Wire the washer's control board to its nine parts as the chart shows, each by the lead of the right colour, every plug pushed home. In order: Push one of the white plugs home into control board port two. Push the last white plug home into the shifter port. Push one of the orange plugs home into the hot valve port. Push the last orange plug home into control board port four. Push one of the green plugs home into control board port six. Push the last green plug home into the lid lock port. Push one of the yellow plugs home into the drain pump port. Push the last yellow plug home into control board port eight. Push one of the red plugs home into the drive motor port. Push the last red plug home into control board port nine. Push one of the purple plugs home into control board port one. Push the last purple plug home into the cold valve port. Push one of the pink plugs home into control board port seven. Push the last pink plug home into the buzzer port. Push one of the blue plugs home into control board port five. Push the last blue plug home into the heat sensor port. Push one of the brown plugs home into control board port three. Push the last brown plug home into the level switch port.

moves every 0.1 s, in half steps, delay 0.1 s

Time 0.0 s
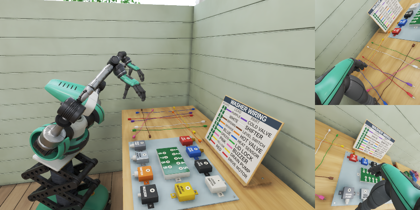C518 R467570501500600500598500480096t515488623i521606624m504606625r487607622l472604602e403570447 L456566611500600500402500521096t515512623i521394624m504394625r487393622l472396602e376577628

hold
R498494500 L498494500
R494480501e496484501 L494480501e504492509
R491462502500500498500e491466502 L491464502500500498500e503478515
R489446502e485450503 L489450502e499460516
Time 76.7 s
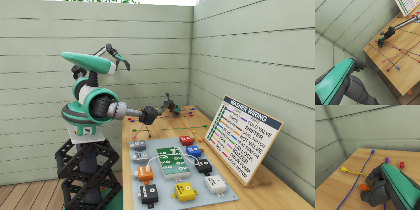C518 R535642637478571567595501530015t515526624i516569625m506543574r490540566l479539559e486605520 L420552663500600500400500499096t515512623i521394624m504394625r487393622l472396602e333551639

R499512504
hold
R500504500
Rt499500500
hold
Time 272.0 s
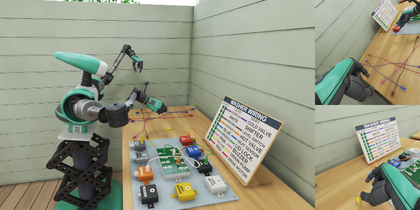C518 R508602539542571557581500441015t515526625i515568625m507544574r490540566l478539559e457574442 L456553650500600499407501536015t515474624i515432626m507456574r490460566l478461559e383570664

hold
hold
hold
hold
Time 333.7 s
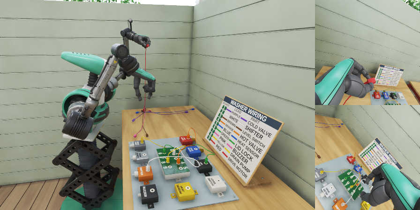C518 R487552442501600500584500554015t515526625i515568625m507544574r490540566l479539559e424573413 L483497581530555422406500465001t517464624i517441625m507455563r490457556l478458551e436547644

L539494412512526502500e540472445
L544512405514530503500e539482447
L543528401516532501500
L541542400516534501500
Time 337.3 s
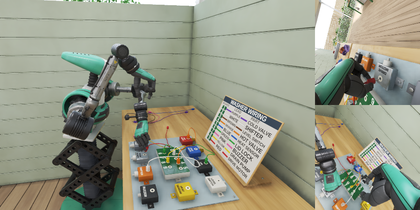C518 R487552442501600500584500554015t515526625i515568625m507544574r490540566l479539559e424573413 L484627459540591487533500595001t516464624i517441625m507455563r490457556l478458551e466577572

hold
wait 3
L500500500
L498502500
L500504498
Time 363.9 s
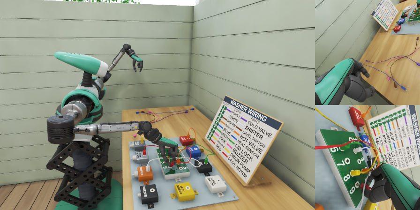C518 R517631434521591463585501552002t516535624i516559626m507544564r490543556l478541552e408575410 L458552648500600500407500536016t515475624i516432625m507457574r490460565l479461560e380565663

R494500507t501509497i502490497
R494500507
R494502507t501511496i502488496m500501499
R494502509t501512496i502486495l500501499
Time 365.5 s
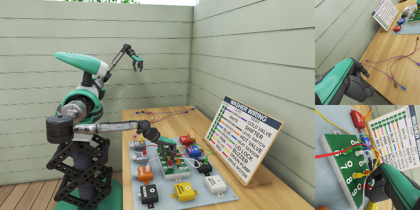C518 R516631437522590463585501552001t514537624i518560626m507545563r490543556l478542551e407575410 L458552648500600500407500536016t515475624i516432625m507457574r490460565l479461560e380565663

R496508497
R496510497
R497512495
R496512497
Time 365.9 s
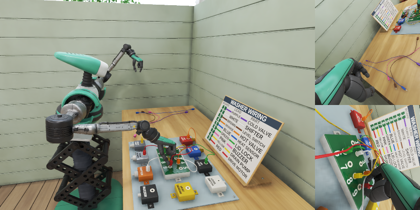C518 R515631437522590464585500552000t513538624i519560626m507545563r490543556l478542551e407575410 L458552648500600500407500536016t515475624i516432625m507457574r490460565l479461560e380565663

R497512495
R497512495
hold
hold
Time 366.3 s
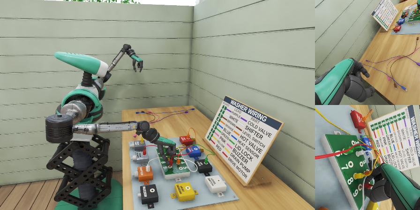C518 R515631437523590464585500552000t512538624i519560626m507545563r490543556l478542551e407575410 L458552648500600500407500536016t515475624i516432625m507457574r490460565l479461560e380565663

R497504495503500496500t506520492i501476490
R495500493504498491500t506521491i501475489
R495500493504498491500
Rt506522491
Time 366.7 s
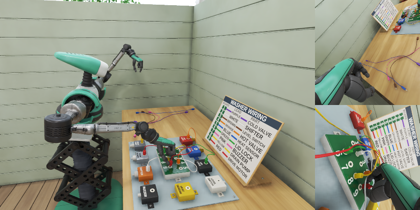C518 R515631437527590466585495553000t512537624i516560626m507545563r490543556l478542551e404574409 L458552648500600500407500536016t515475624i516432625m507457574r490460565l479461560e380565663

R498502498
R498506498
hold
R496508499
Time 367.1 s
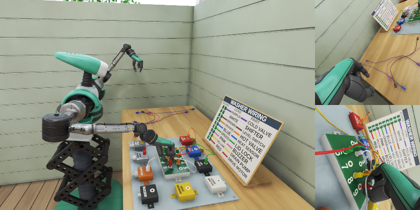C518 R515631436528590466585494553000t512537624i517560626m507545563r490543556l478542551e404573409 L458552648500600500407500536016t515475624i516432625m507457574r490460565l479461560e380565663

R496508497
R498510498
hold
hold
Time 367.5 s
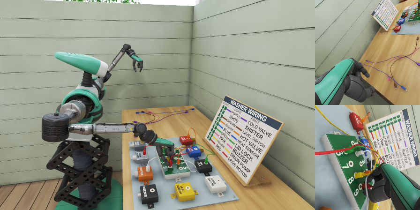C518 R515632437528590466585494553000t512537624i517560626m507545563r490543556l478542551e404573409 L458552648500600500407500536016t515475624i516432625m507457574r490460565l479461560e380565663

R499504496
hold
hold
R501502496512500511500t505519492i503477490m500500501l500499501
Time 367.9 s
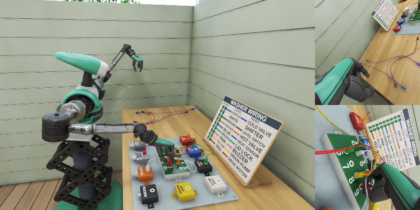C518 R515632436528590466585494553000t512537624i517560626m507545563r490543556l478542551e404573409 L458552648500600500407500536016t515475624i516432625m507457574r490460565l479461560e380565663

R503498495525500519500t504509497i501488495m499500503r500500503l501498502
R505496495530500524500t503496500i499500499m500497507r500496506l501499505
R505492495528498524500t503492501i499505500m499499510r500497509l501498505
R505474497517498518500t502492501i499505500
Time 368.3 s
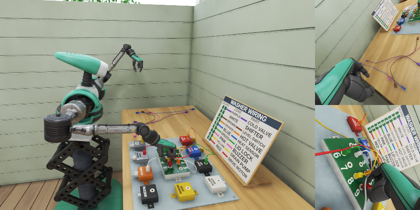C518 R515632436516597481585496552002t514535624i516561626m507543568r490541560l479540554e408575410 L458552648500600500407500536016t515475624i516432625m507457574r490460565l479461560e380565663

R504456499506498509500t501493501i499505500m500501504l500500502
R504462503t500498500i499502500m500500502r500500502l500500502
Ri500500499r500500501
Ri500499500l500500502
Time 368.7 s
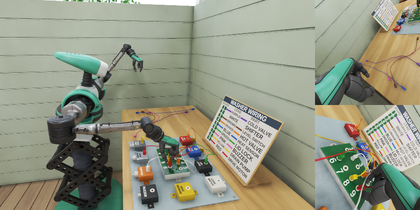C518 R515626436510598486585499553012t515528625i515566626m506544574r490540566l478540558e409575410 L458552648500600500407500536016t515475624i516432625m507457574r490460565l479461560e380565663

R500500498
hold
Rl501499501
Rt500503500i500497500
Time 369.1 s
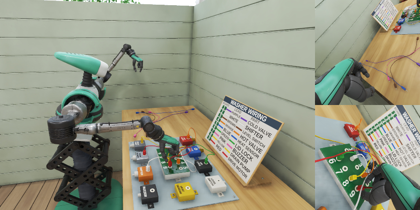C518 R515626436510598486585499553011t515529624i515565626m506544574r490540566l479539559e410575410 L458552648500600500407500536016t515475624i516432625m507457574r490460565l479461560e380565663

R500500500500500498500t500505500i501494500
R500500498503500496500t500505500
R500500498503500495500t500505500i501494500
R500500498504500493500t500504500i500495500
R498500500504498493500t500501500i500498500
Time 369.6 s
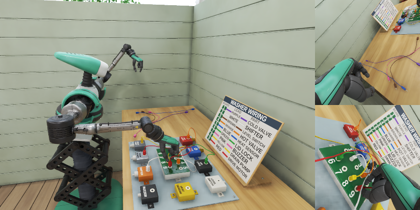C518 R516626436513598487585496553002t515534624i516559626m506544574r490540566l479539560e408575410 L458552648500600500407500536016t515475624i516432625m507457574r490460565l479461560e380565663

R498500500504498493500t500507498i501492497m500500499r500501499l500500499
R500502500t500502500i500499500m501500500r500501500l500501500
R500504498m500500501l500501500
R500508498m500500501
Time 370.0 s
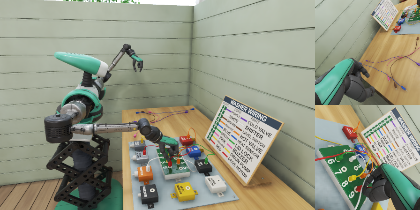C518 R516626436517598489584492554000t515538624i516554625m507543574r490541566l479539559e407574410 L458552648500600500407500536016t515475624i516432625m507457574r490460565l479461560e380565663

R500512498t500506498i501494498m500500499r500500499l500500499
R498516498t501508497i502491497m500500497r500500497l500500497
R498518500t500506498i501493498
R498526500t501504499i501495498m500500497r500500497
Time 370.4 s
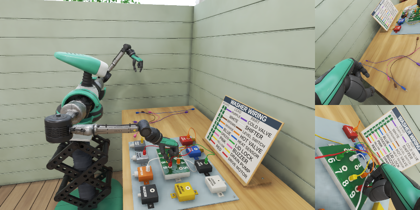C518 R516627436517598489584491554000t515539624i517555626m506544573r490541564l478540558e406574410 L458552648500600500407500536016t515475624i516432625m507457574r490460565l479461560e380565663

R500534498t501503500i500496499m500500497r500500497l500500498
R501534496t501502500m500500497
R501532496i500497499m500500499r500500499
R501534496t502501500r500500501l501500501
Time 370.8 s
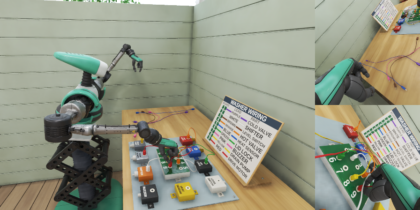C518 R516628436518598489584490554000t513539624i516556626m506544569r490541561l478540555e407574410 L457552648500600500407500536016t515475624i516432625m507457574r490460565l479461560e380565663

R500526498t502501500m500500501
Rt502501500i500498500m500500502r500500502l501500502
hold
R501526496
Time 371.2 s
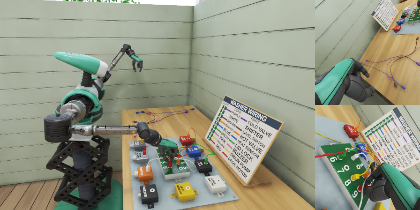C518 R515629436518598489584490554000t513539624i516556626m506544571r490540563l479540557e406574410 L457552648500600500407500536016t515475624i516432625m507457574r490460565l479461560e380565663

Rm500500501r500500501
Rt502500500
R501518496499500506500t502499500i500499499l500500501
R502502500494500507500t502494501i500505500m500500501r500500501
R504490503492500511500t502489501i499510500m500500502r500500502l500500502
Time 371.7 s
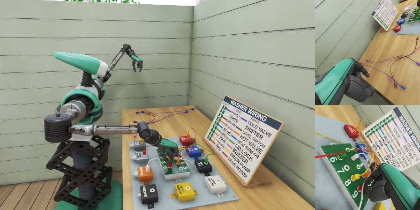C518 R515629436516598488584493554000t514538624i516556625m506544572r490540564l479540558e407575410 L458552648500600500407500536016t515475624i516432625m507457574r490460565l479461560e380565663

R501478504492500511500t501488501i499512500
R499476504494500509500t500491500i499510500
R497484504i500505500l500499501
Ri500502500
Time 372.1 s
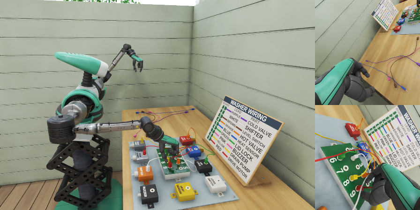C518 R515626437510598484584500554015t515526624i515568626m506544574r490540566l479540560e409575410 L458552648500600500407500536016t515475624i516432625m507457574r490460565l479461560e380565663

hold
hold
R500488502
R497472505
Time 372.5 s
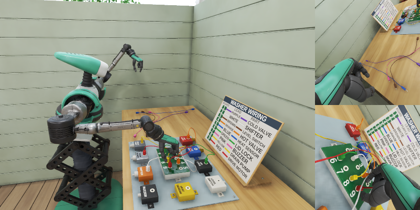C518 R515625437510598483584500554015t515525624i515568626m506544574r490540566l479539560e409575410 L458552647500600500407500536016t515475624i516432625m507457574r490460565l479461560e380565663

R494450509504498501500
R493438515507496504500
R492436521513488509500
R491446533519482516500
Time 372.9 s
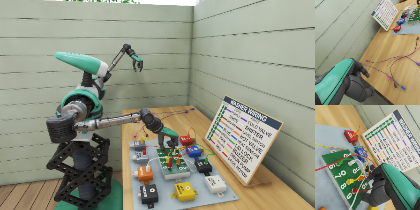C518 R514614440508599488582500557016t515525624i515568626m506544574r490540566l479539560e410575410 L458552648500600500407500536016t515475624i516432625m507457574r490460565l479461560e380565663

R486462556525476519500
R481478582526474522500
R474490605524476521500
R471498623522478521500
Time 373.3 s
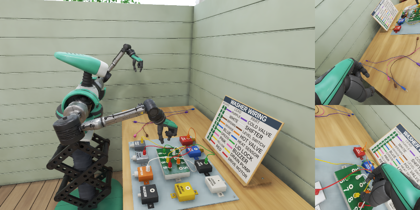C518 R509608455495600505571500570016t515525624i515568626m506544574r490540566l479539560e418578412 L458552647500600500407500536016t515475624i516432625m507457574r490460565l479461560e380565663

R469500632520478521500
R468500634518478522500
R467502632518480522500e553514521
R467502632518480522500e559514529
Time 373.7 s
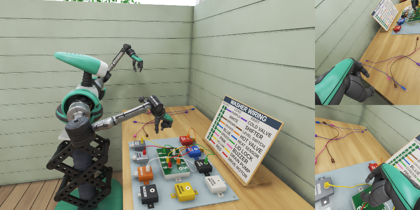C518 R502609482479596516560500580016t515525624i515568626m506544574r490540566l479539560e428581416 L458552648500600500407500536016t515475624i516432625m507457574r490460565l479461560e380565663

R467500632518480522500e563516533
R468502634516480522500e571520543
R469502632512482521500e568520547
R466500634510484518500e567520553
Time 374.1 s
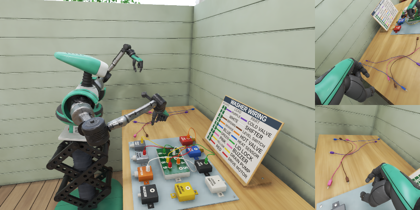C518 R494608509462590521548500588016t515525624i515568626m506544574r490540566l479539560e441585424 L458552648500600500407500536016t515475624i516432625m507457574r490460565l479461560e380565663

R466502634509488516500e566516558
R466500634509490514500
R466500634508490512500
R466500634508488512500
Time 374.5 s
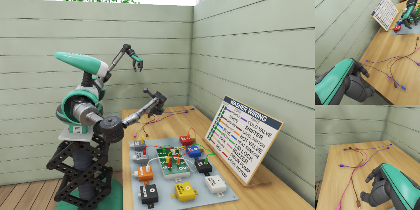C518 R487608536450584521540501591016t515525624i515568626m506544574r490540566l479539560e454588437 L458552648500600500407500536016t515475624i516432625m507457574r490460565l479461560e380565663

R464502634507488514500
R467508632507490514500e549512592
R469528622506492511500e539516588
R471548610506492511500e527526585
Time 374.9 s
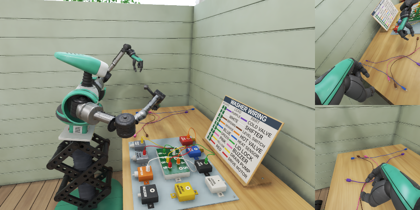C518 R479610563441578520533500595016t515525624i515568626m506544574r490540566l479539560e465591456 L458552648500600500407500536016t515475624i516432625m507457574r490460565l479461560e380565663

R472574594506492511500e515544575
R474588576504492511500e505548564
R471592553504494509500e499550545
R470580535503494507500
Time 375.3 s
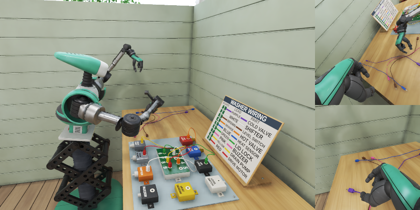C518 R473626579433572518526501596016t515525624i515568626m506544574r490540566l479539560e466600469 L458552648500600500407500536016t515475624i516432625m507457574r490460565l479461560e380565663

R474556519503496505500
R482534509
R491516502
R496506499
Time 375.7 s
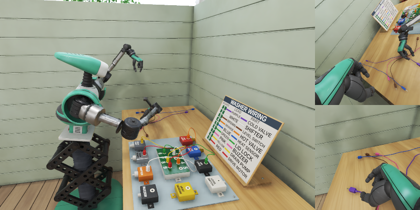C518 R469634582431570518525500597016t515525624i515568626m506544574r490540566l479539560e465605471 L458552648500600500407500536016t515475624i516432625m507457574r490460565l479461560e380565663

hold
hold
hold
R492504500
R483508503
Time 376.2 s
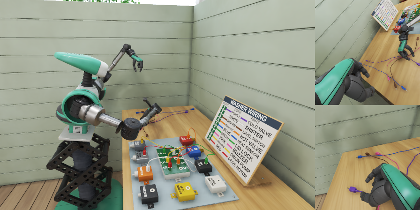C518 R468634582431571518525500597016t515525624i515568626m506544574r490540566l479539560e465605471 L458552648500600500407500536016t515475624i516432625m507457574r490460565l479461560e380565663

R468514506
R457518510
R453524509498498500500
R460526508
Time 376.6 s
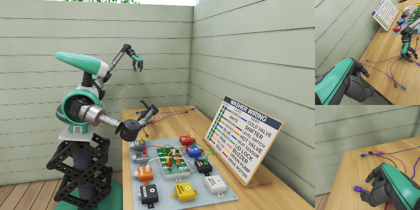C518 R461638583431571517524500597016t515525624i515568626m506544574r490540566l479539560e464607470 L458552648500600500407500536016t515475624i516432625m507457574r490460565l479461560e380565663

R473524505
R483522503
R492518500e498502500
R496512501
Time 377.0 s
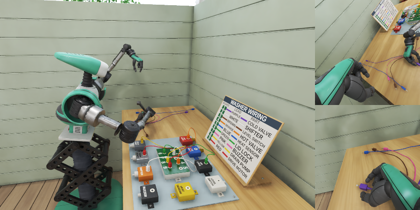C518 R457643584431571516524501597016t515525624i515568626m506544574r490540566l479539560e463609470 L458552648500600500407500536016t515475624i516432625m507457574r490460565l479461560e380565663

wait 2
Rt499501500
hold
Ri499500500
Rt499506500i500495500
R496502501
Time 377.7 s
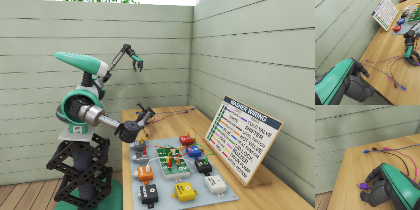C518 R457643584431571517524500597015t516526625i515568626m506544574r490540566l479539560e463609470 L458552648500600500407500536016t515475624i516432625m507457574r490460565l479461560e380565663

Ri500494500
R496502501t499505500i500494500
Rt499505500i500494500
Rt499505500i500493500
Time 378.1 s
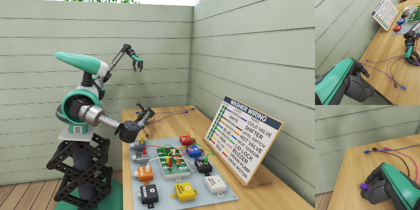C518 R456643584431571517524500597005t516532625i516561626m506544574r490540566l479539560e463609470 L458552648500600500407500536016t515475624i516432625m507457574r490460565l479461560e380565663

R498502500t499506500i501493500
Rt499504498i501495498l500500499
Rt500511496i502489496m500500498r500500498l500501498
Rt501517494i503484493m500500497r500500497l501500497
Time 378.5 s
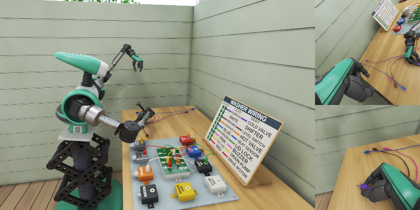C518 R456643584431571517524500597003t516533625i516558626m506544574r490540566l478539559e463609470 L458552648500600500407500536016t515475624i516432625m507457574r490460565l479461560e380565663

Rt501519493i503483493m500500497l501501497
Ri503483493m500500497r500500497
R500498500t501518494m500500497r500500497l501501497
R500492500502502500500m500500497
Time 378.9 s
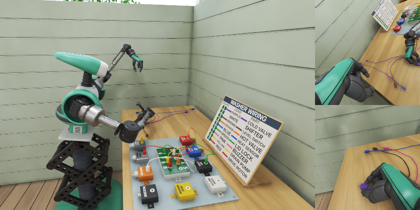C518 R456643584431571517524501597001t516535624i517558626m507544570r490540562l479540556e463609470 L458552648500600500407500536016t515475624i516432625m507457574r490460565l479461560e380565663

R502480502502504500500t501515495i502485494m500500497r500500497l500500498
R505468505502506502500t500510497i500490496m500500497l500500498
R509454508503510505500t500508498i500492497m500500497r500501497l500500498
R514444511502514509500m500500497l500501498
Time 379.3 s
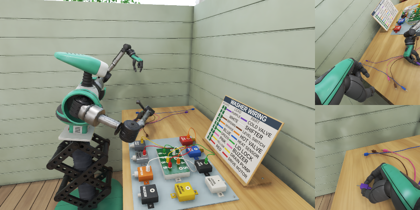C518 R457637585431569520528500596002t516534624i516558626m507544566r490540559l479540553e464607470 L458552648500600500407500536016t515475624i516432625m507457574r490460565l479461560e380565663

R519430516504520511500t501508498m500501498
R523418519505524513500r499501499e511468496
R526404524509528516500e511462494
R531392527510532518500
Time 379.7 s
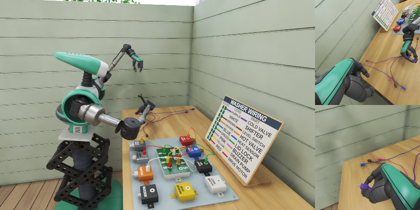C518 R461621589429562534543500590003t516534625i516558625m507545564r490542557l479541552e466601469 L458552648500600500407500536016t515475624i516432625m507457574r490460565l479461560e380565663

R532384531512536519500
R534380532512536519500
R534374534515536517500e513440505
R534374534513534515500e513432509
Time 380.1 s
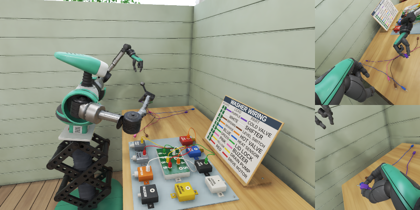C518 R468597597433549556564500577003t516534625i516558625m507545564r490542557l478541552e468592469 L458552648500600500407500536016t515475624i516432625m507457574r490460565l479461560e380565663

R530374531514530513500e511428517
R528372530512526511500
R527370526513524509500
R523370525511522508500
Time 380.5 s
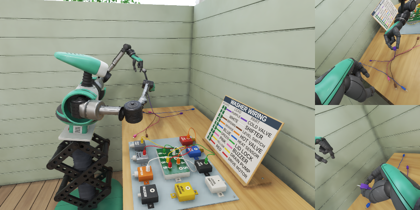C518 R475571604442539571577500563003t516534625i516558625m507545564r490542557l478541552e470578473 L458552648500600500407500536016t515475624i516432625m507457574r490460565l479461560e380565663

R522370521509518506500i501492498r500501499e497428526
R519370518507516506500
R515370515507514504500
R512372513507514504500
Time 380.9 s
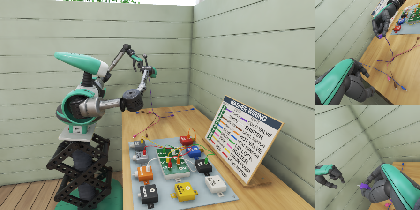C518 R479545608449533579584500554003t516534625i516558626m507545564r490542557l478541552e469564479 L458552648500600500407500536016t515475624i516432625m507457574r490460565l479461560e380565663

R508372510507512504500t502510497i502490497m500500499e483434533 Le500500500
R507376507505512503500t502509497i502491497e479434534
R504382503505510503500i501491497e476438530
R504390499504508501500
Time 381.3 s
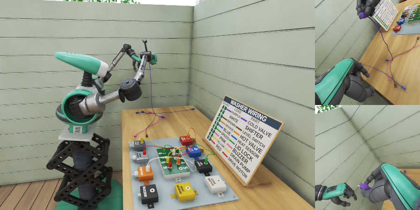C518 R481520610454529584588500548003t517534624i516558626m507545563r490542557l478541552e465551486 L458552648500600500407500536016t515475624i516432625m507457574r490460565l479461560e380565663

R505400487500508500500
R509410477496506499500
R512426462493504496500
R514440450489504494500
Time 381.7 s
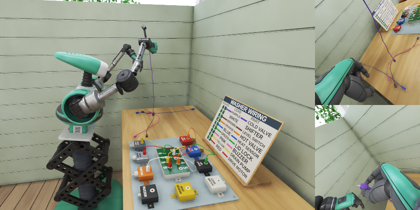C518 R483502606458531585590500544003t517534624i516558626m507545563r490542557l478541552e460542491 L458552648500600500407500536016t515475624i516432625m507457574r490460565l479461560e380565663

R519458437484504491500
R523476427480502490500
R527498418476500489500e490480471
R529514410472500488500t500509498e494486462
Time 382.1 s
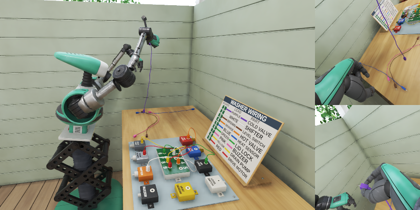C518 R487497592462545581590500543003t517534624i516558626m507545563r490542557l478541552e457537488 L458552648500600500407500536016t515475624i516432625m507457574r490460565l479461560e380565663

R528530406470500486500t500510497i501490497l500501499e501496455
R527544408470498486500t501512497i502488496e505506448
R526560413470498486500t501514495i502487495
R523570419472498488500t502516495i503485494
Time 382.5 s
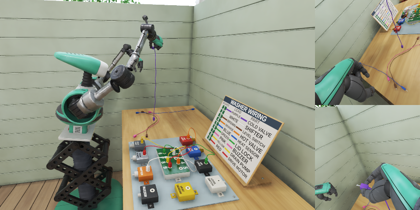C518 R493506573467564570590499543002t516534624i516558626m507545563r490543556l478542551e458538477 L458552648500600500407500536016t515475624i516432625m507457574r490460565l479461560e380565663

R522580423474498488500t502517494i503483493
R522582423476496489500t501518494
R520582422476496489500
R521582419478496489500e499536434
